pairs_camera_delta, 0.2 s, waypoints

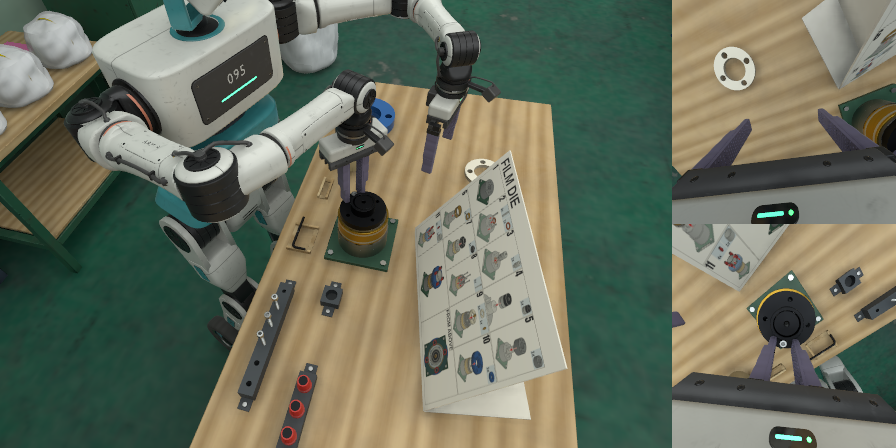R 37 -70 926, 3 61 79, -87 41 -28, 28. L 246 -178 1011, 3 61 79, -50 69 -52, 124. Base. Camera 824, -3 -61 -79

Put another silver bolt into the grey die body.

R: position x=+0 y=-11 z=-15 rotation rx=+0.1 ry=+0.1 rz=+0.0 | L: rotation rx=+0.6 ry=-0.1 rz=+0.0 | base forward=+0 left=+0 turn_left=+0.0
